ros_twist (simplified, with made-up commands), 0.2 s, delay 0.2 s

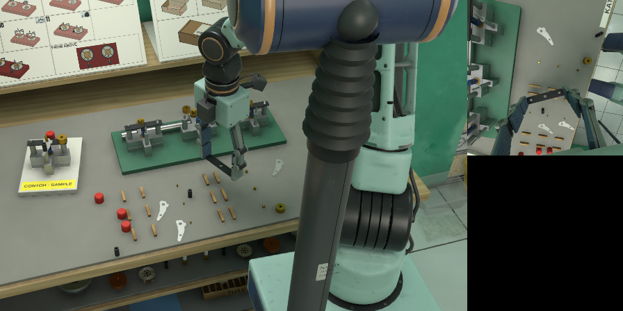R 394 142 88, -1 0 -100, -86 -50 1, 81. Camera -565 379 979, 72 -20 -66, -24 -97 2

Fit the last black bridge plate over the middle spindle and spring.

twist: {linear: {x: 0.200, y: 0.016, z: 0.068}, angular: {x: -0.03, y: 0.03, z: 1.33}}
gripper: {position: 0.075}
